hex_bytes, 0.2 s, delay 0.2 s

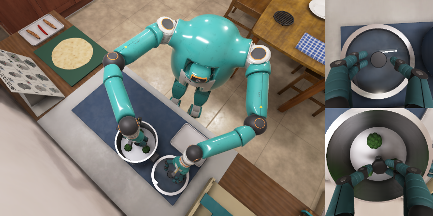R -88 854 191, 3 100 -2, 96 -4 -27, 27, tips 0 -22 145, 12 22 146, -12 22 146. L 86 979 49, -36 88 -31, -68 -1 74, 51, tips 0 34 145, 12 -33 147, -12 -33 147. Base. Camera 1028, 4 92 40, 100 -4 0

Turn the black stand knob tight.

8058037FA802807875E7C80080080080080080080080080080080080080080080098F800800800800800800800800800800800800
